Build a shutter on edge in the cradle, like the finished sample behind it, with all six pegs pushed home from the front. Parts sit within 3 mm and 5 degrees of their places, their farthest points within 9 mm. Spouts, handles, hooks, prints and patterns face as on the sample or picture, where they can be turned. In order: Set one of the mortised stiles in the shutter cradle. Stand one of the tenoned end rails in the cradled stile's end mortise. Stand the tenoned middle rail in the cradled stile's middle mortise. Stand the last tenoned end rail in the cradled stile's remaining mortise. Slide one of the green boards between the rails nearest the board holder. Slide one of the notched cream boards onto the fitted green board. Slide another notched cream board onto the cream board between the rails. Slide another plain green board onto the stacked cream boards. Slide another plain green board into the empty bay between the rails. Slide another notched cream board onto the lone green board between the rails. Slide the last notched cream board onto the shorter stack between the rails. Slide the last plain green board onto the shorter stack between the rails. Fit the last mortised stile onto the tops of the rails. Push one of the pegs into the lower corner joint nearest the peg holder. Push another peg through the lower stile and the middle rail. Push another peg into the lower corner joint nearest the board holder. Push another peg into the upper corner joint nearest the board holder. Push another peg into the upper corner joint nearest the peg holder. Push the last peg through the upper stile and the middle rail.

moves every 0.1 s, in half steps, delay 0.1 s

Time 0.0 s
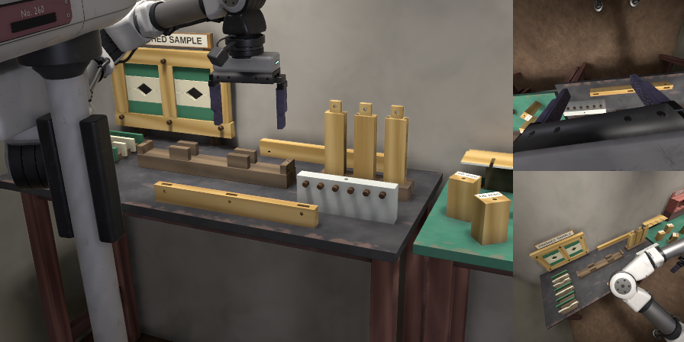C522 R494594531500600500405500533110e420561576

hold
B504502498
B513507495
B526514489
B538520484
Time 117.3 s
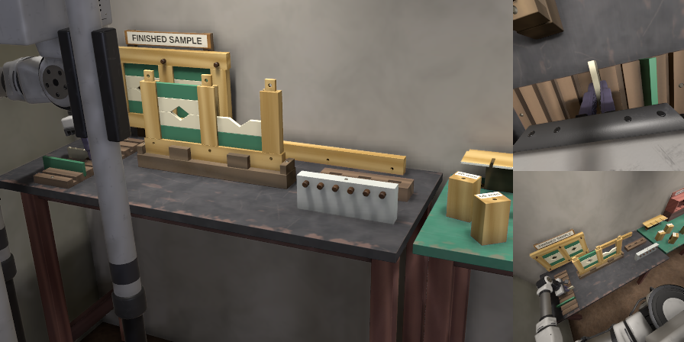C522 R384656665521597490455500411008e341583587

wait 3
R500478500
R503454498
R516428492
R534418483e493464497
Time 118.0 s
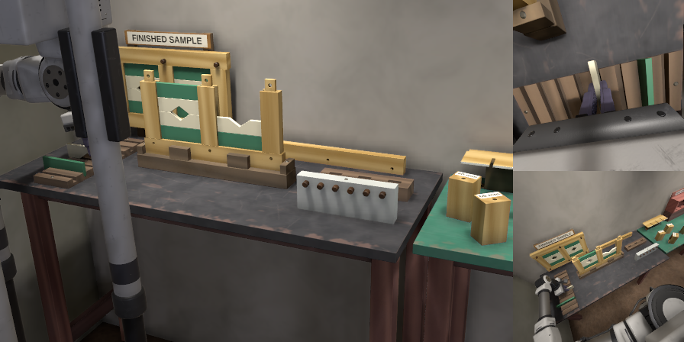C522 R384652665521597490455500411008e340580587

R553414475e494468494
R564418470e498464501
R572422468
R575426465
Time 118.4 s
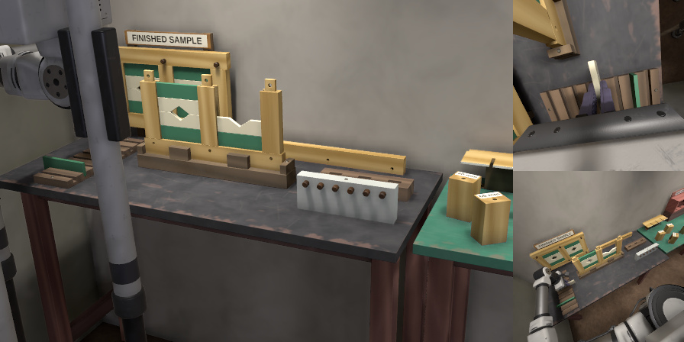C522 R393634660520597491455501411008e339573586

R578430466
R581434467
R585438466499500498500
R587440465
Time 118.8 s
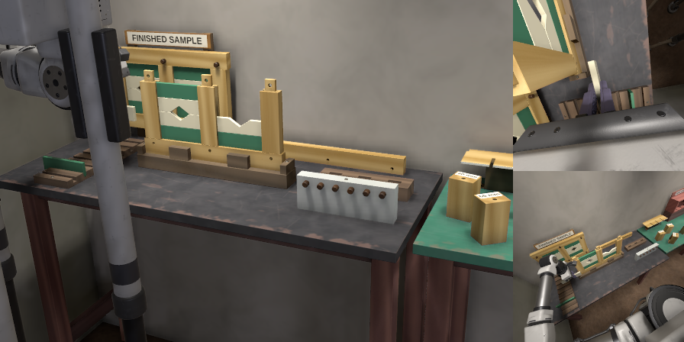C522 R409620653520597491455501411008e341565588

R590444466
R591446467
R594452468
R595454469
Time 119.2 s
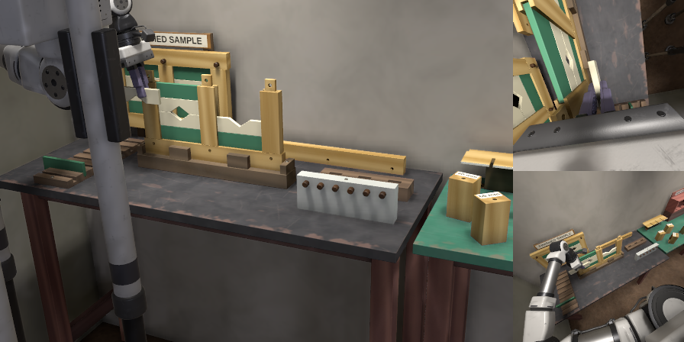C522 R428608646521597490455501411008e346558594

R599458472
R601460475
R600464478
R601466480
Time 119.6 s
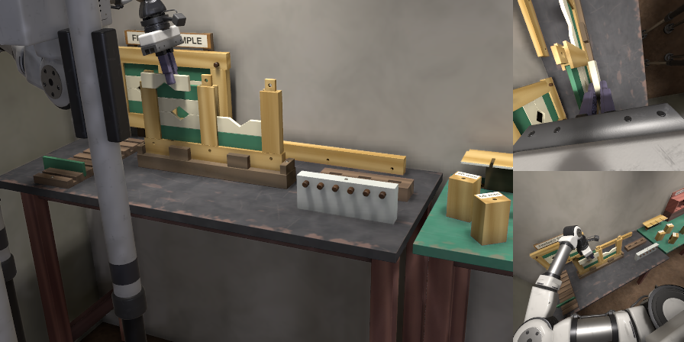C522 R448599639521597490455501411008e356551604

R604466480
R605468482
R603472483
R602476484
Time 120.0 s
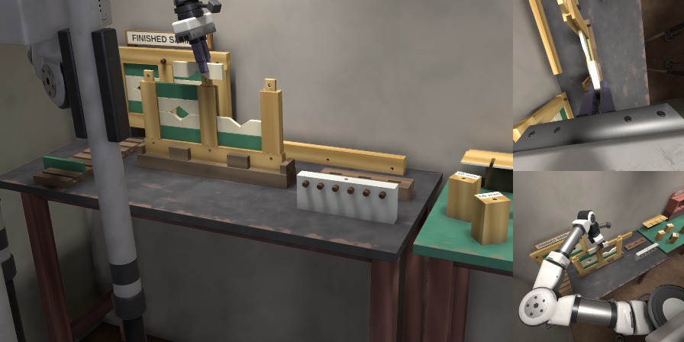C522 R469592635521597490455501411008e372545613

R589484487
R573498491
R544520495
R521538496
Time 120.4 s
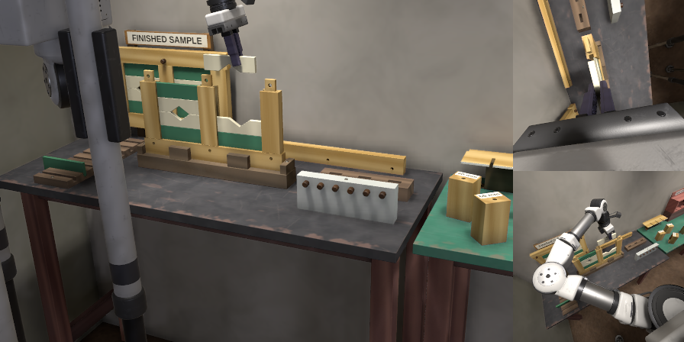C522 R488588632521597490455501411008e388541620

R506544498
R500538500
R498524501
hold
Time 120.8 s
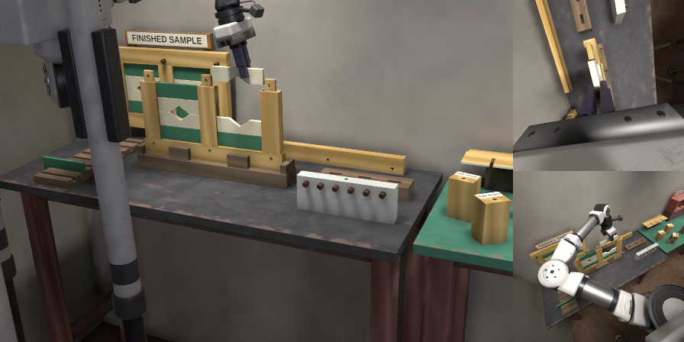C522 R491596632521597490455501411008e390545621

R500500500
hold
hold
R500504500
R501508502498498501500
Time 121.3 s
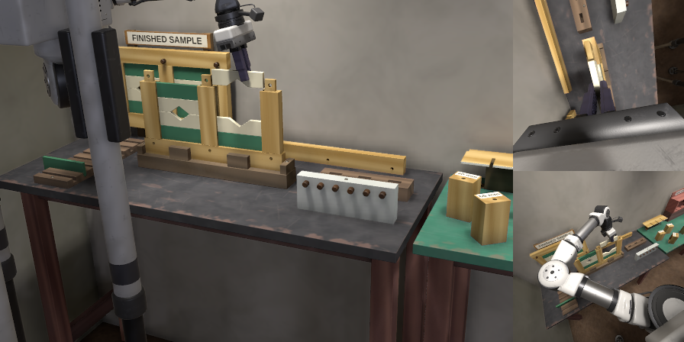C522 R491597632521597491455501411008e390545622

R501516502
R500520500
R500514500
hold
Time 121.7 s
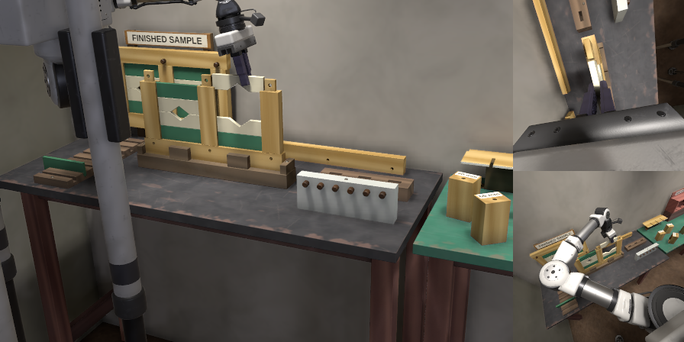C522 R491601632521597490456500410008e390546622

hold
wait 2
R500522500
R500546500
R500568500
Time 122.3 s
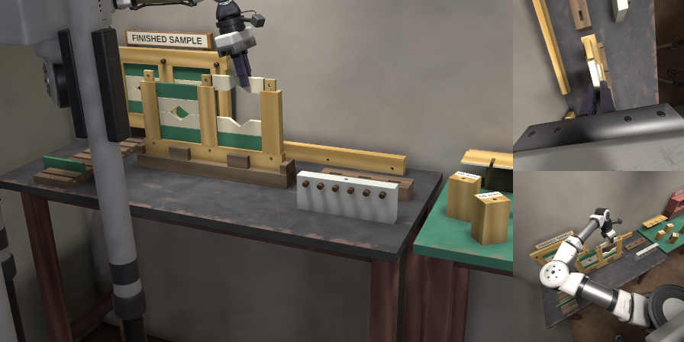C522 R491602632521597490456500410008e390547622

R500572500
R500564500
R500546500
R500524500
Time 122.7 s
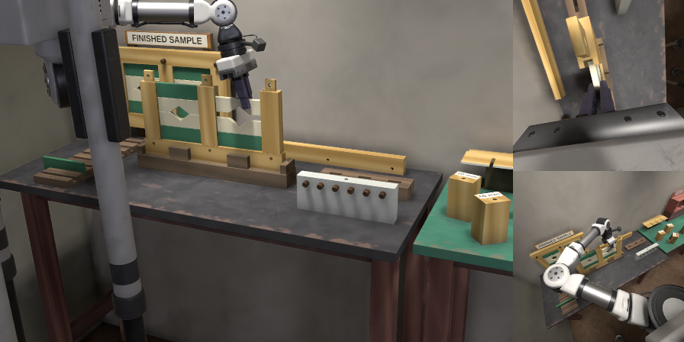C522 R491616632521597490456500410008e390554624

hold
hold
R500504500
R500500500499500498516
hold
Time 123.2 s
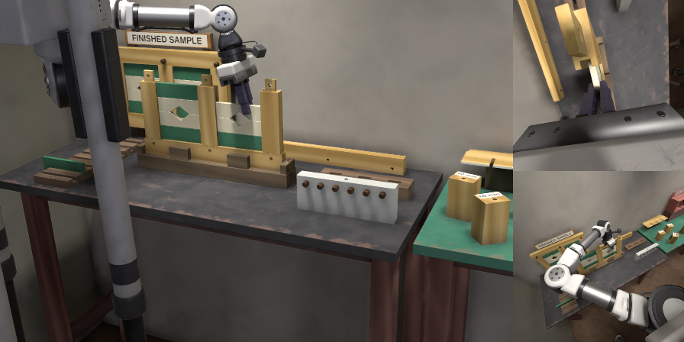C522 R491618632521597490456500410008e390555624

hold
R500500500500500500500
hold
hold
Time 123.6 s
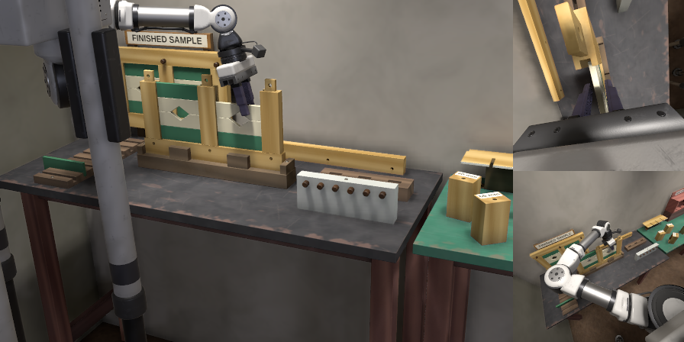C522 R491619632521597490456500410024e390555624

hold
hold
R500480500
R499460498500500500503
R495452496
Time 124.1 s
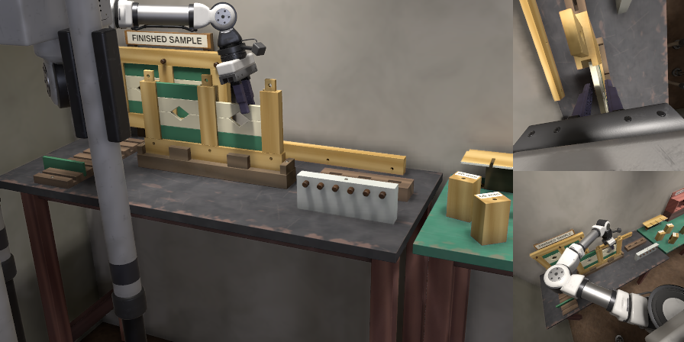C522 R491616632521597490456500410024e389554624

R485460491
R460476486
R430490481
R407502482
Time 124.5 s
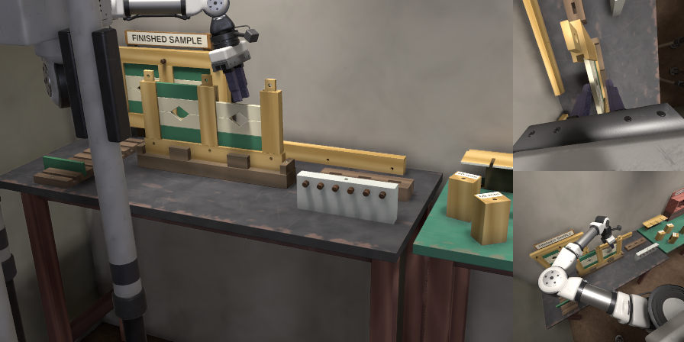C522 R485609630521597490456501410027e386550622

R398510486
R395514492
R394518498
R394520502498502501500
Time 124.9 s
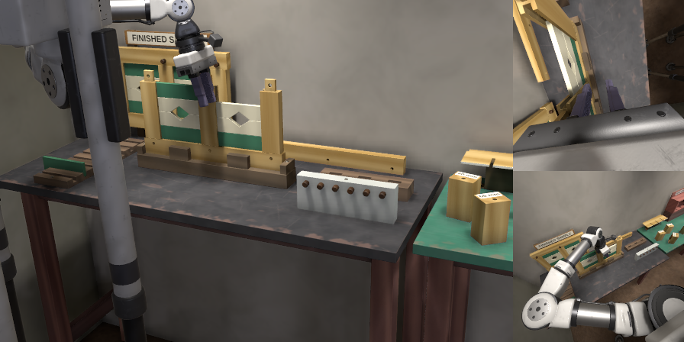C522 R464611627522597490456501410027e366552612

R393522505
R395522507
R395522511
R396522513
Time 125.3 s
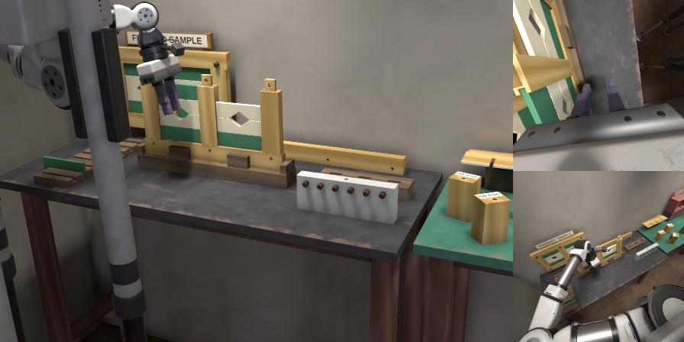C522 R442615629521597489455500411027e350556598

R396524515
R395526518e456514433
R397526522500502500500e465510439
R398528523e471512445
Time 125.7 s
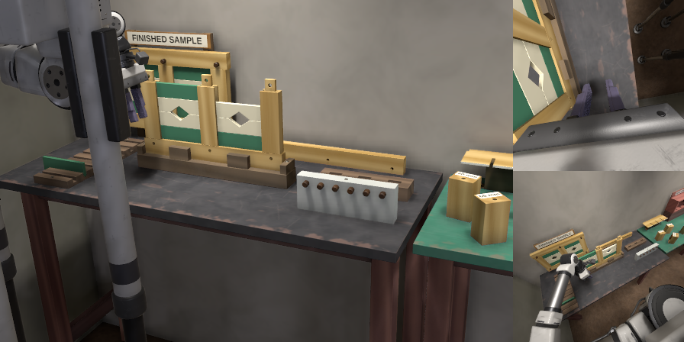C522 R420620632521597489455500411027e338560584

R399528525e473522448
R399528528501500502500e479522456
R399530528e485518462
R401534528e490518473
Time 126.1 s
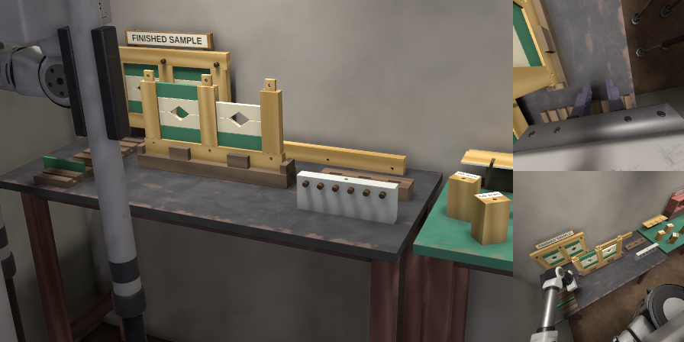C522 R399626638521597489454500411027e333564573

R404536532e492522481
R408538534e496518491
R411548532e498520497
R432550528
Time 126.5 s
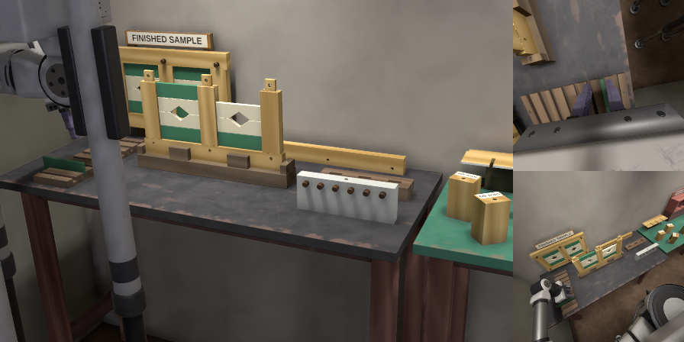C522 R379634644521597489454500411027e331568569

R454548521
R478546510
R492538503
R501522502
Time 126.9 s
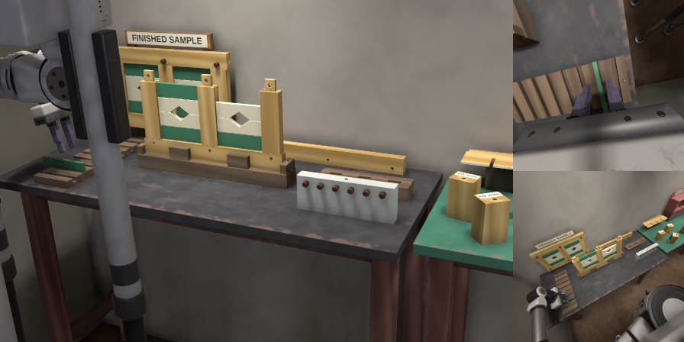C522 R371644648521597489454500411027e331573569

R501508502
hold
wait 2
R500520500502502499500
R500542500
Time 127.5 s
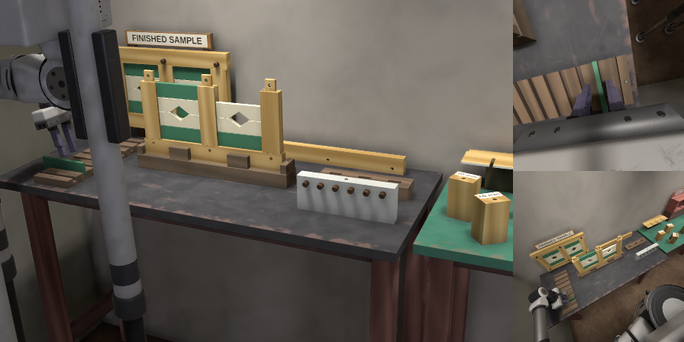C522 R371646648521597489454500411027e331575570

R500550500
R501544502
R500526500
R500510500
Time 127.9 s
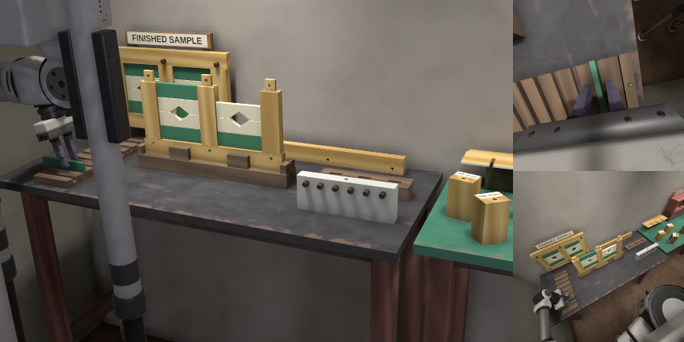C522 R371655648521597489453500412027e332579570

hold
R500500500500500500473
hold
hold
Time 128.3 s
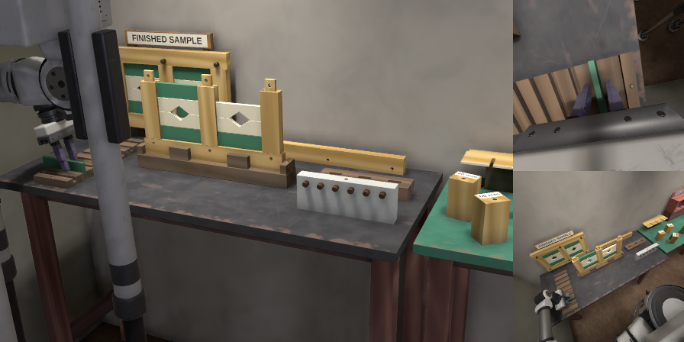C522 R371656648521597489453501412026e332580570

hold
hold
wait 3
R501476502
R504452499
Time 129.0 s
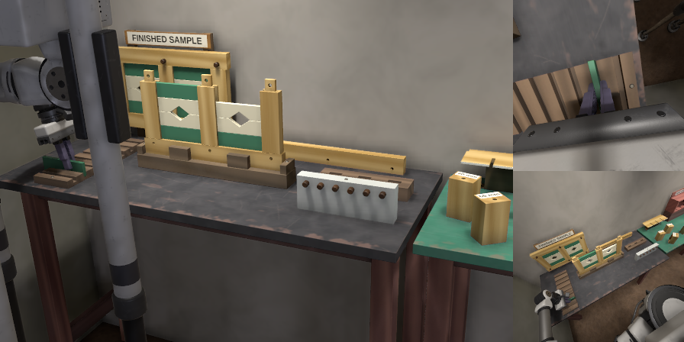C522 R371656648521597489453500411008e332580570

R523430499
R546424494
R569424493
R584430490
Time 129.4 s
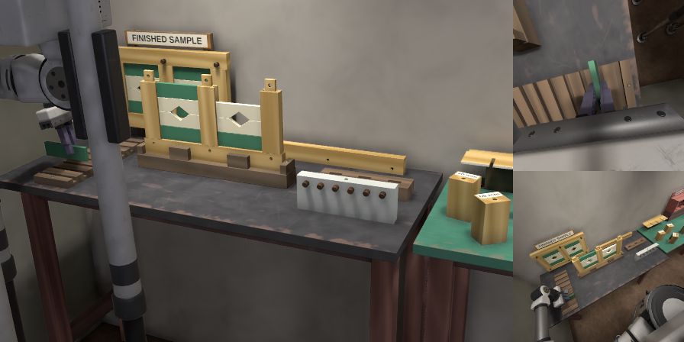C522 R376643648521597490453501411008e331573570

R595436488
R598442486
R600446485
R600450485
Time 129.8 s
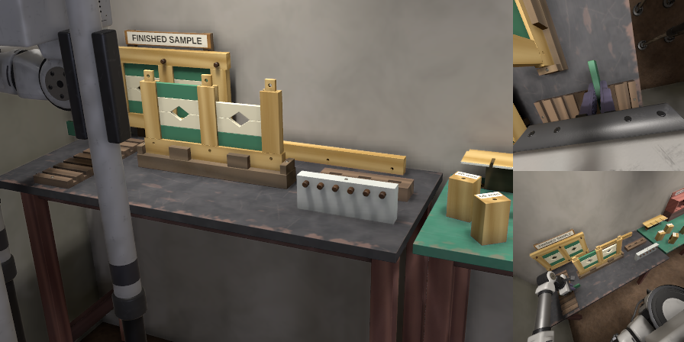C522 R394630645521597490453501412008e334566575

R601450487
R601450487500498500500
R602452484
R602452484
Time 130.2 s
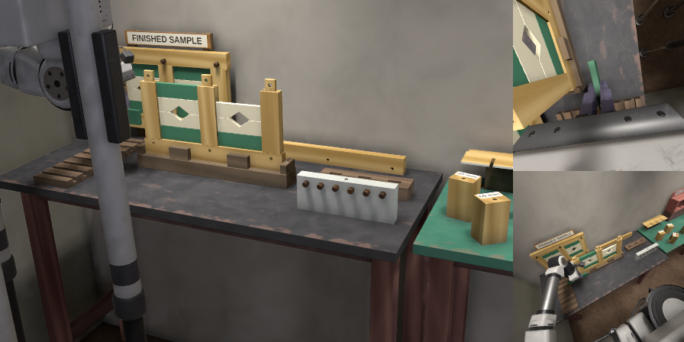C522 R415619642521597490454501411008e339560584

R602450484
R602450484
R602450484
R600450485
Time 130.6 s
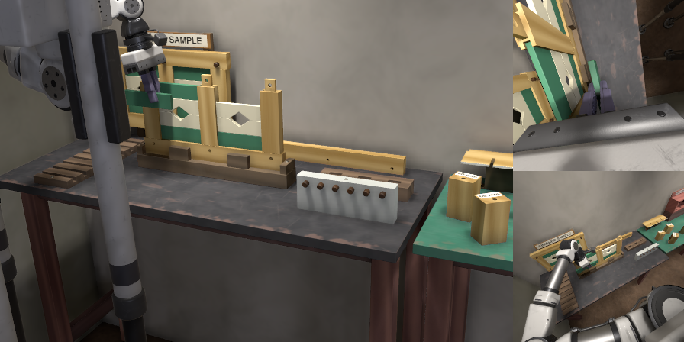C522 R436609638521597490454501411008e348553596

R600448485
R600450485
R600452485
R601454487499498498500
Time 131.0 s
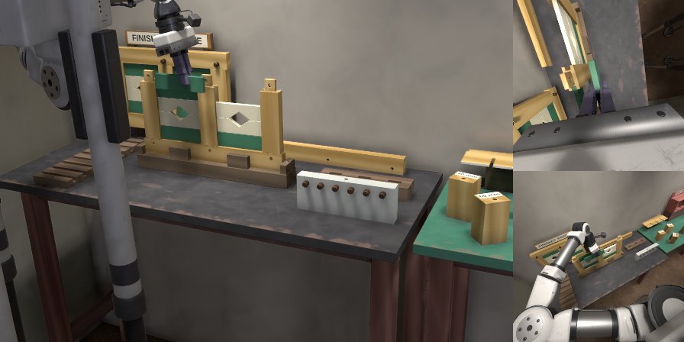C522 R457598635521597490454501411008e362546607

R605458489
R604466492
R595478493
R579494494
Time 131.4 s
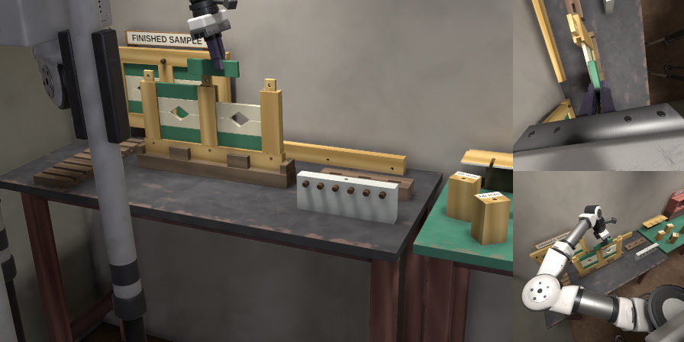C522 R479590632521597490455500411008e379540616

R551516498
R526534500
R507542500
R502538499
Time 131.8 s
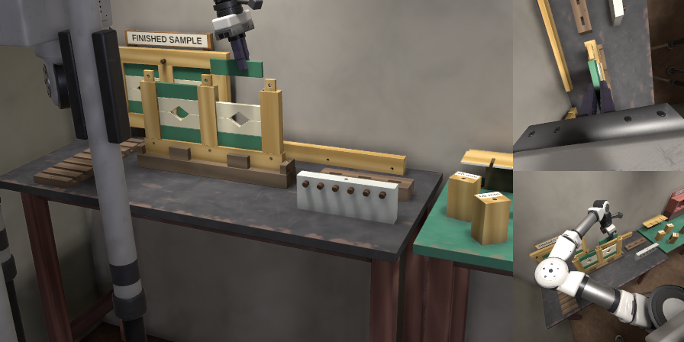C522 R491592632521597490455501411008e390540620

R498524501
R500510500
hold
hold
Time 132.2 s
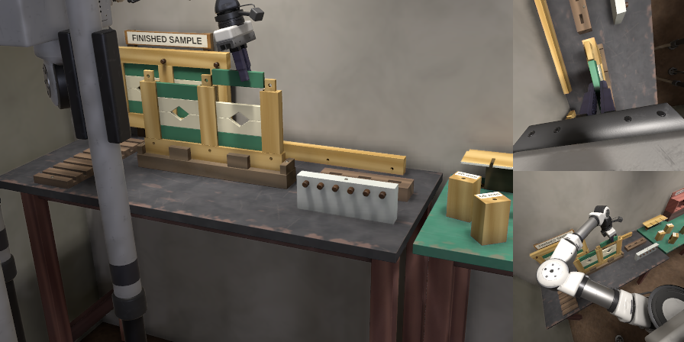C522 R491598631522597490455501411008e390542621

hold
R498502501
R499506503500498500500
R499514503
R500520500
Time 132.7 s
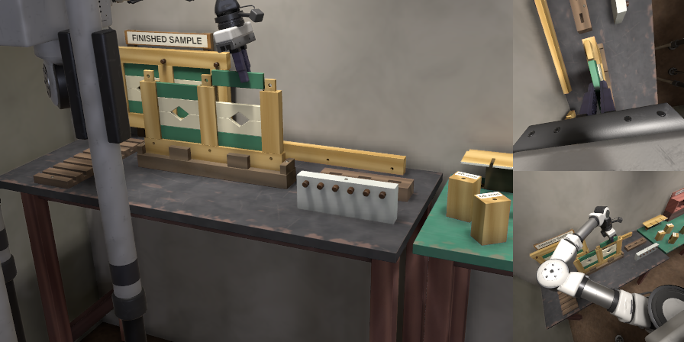C522 R491598632522597490456501410008e389542621

R500514500
hold
hold
hold
R500500500
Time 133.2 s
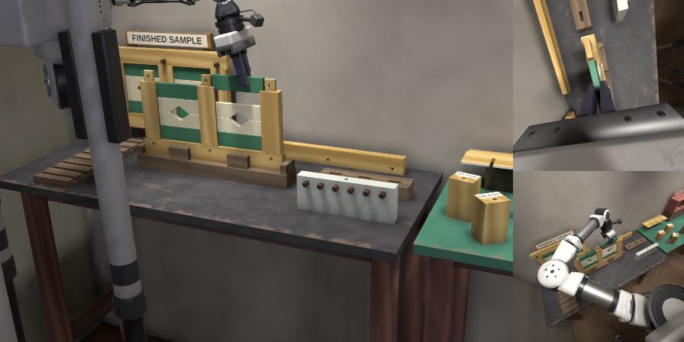C522 R491601632522597490456501410008e389544621

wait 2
R500520500
R500538500
R500544500
R500536500
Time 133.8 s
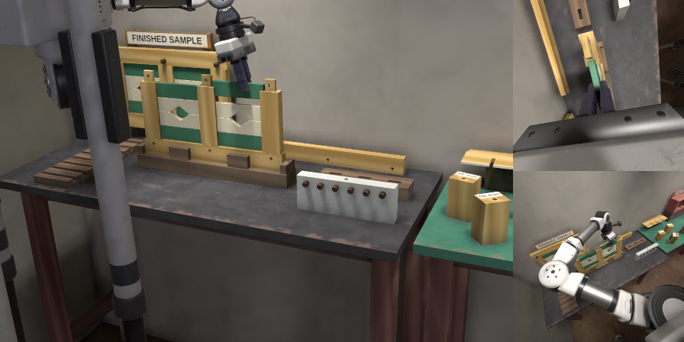C522 R491606632522597490456501410008e389545621

R500522500
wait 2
R500502500
R500500500500500500516
R500498500
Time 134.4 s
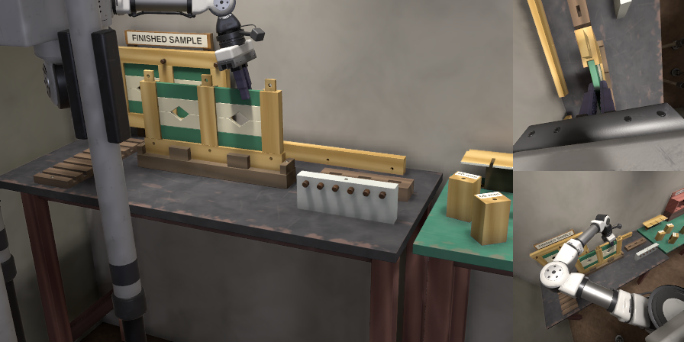C522 R491609632522597490456501410008e389547622

hold
hold
hold
hold
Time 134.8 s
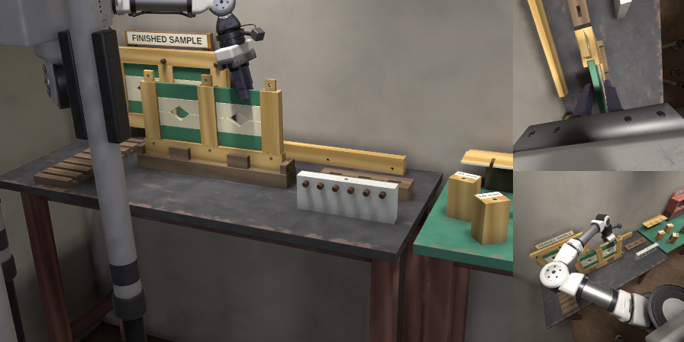C522 R491609632522597490456501410024e389547622

hold
hold
R499478498
R500456500500500500536
R504442507503500501500
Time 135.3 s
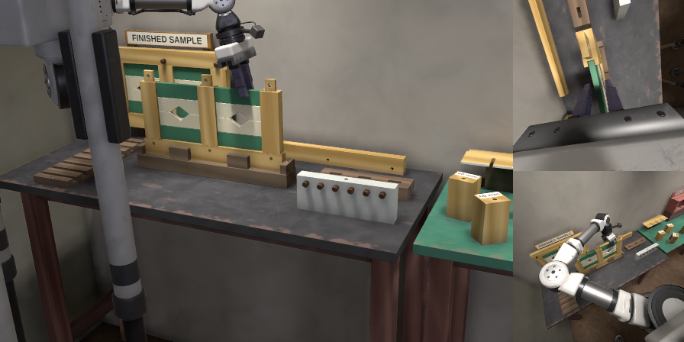C522 R491606632522597490456501410024e389546622

R513446513506500501500
R533466529508500502500
R554490543511500502500
R573516550514500503500
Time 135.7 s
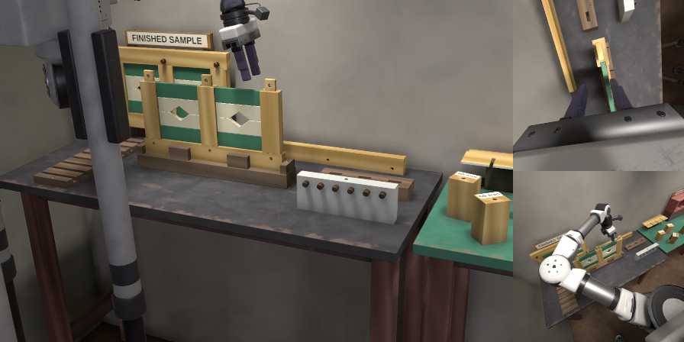C522 R495597636521598495456505410049e393541621

R585532547517500504500
R591548537517500504500
R592556528516498502500
R590564518517498501500
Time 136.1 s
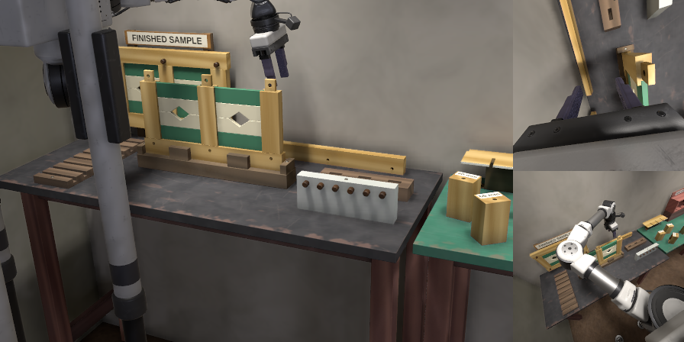C522 R513604644518598505456513411060e411542625

R586568508517500501500
R584572500518500502500
R580576495517500504500
R576582491516500502500
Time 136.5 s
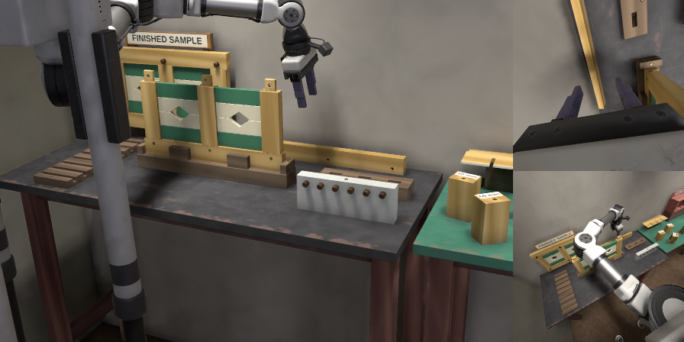C522 R530618646517597517456522413060e430548625

R568586491517498501500
R556586495516498502500
R544580498513500501500
R527564504510500501500
